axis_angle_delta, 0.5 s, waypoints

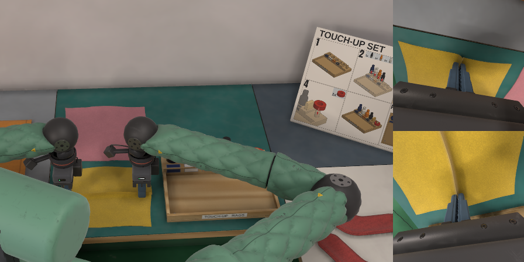R 659 -233 837, 0 0 -100, 100 -5 0, 2. L 667 -33 837, 0 0 -100, 100 -4 0, 2. Base. Camera -585 -182 2127, 75 -11 -65, -11 -99 5

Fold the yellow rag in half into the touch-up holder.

right position: 0.0 -0.1 1.2; rotation: 0.83 -0.49 0.27 0.1; gripper: 0.4
left position: 0.0 0.0 1.2; gripper: 0.4
base: 0.0 0.0 0.0
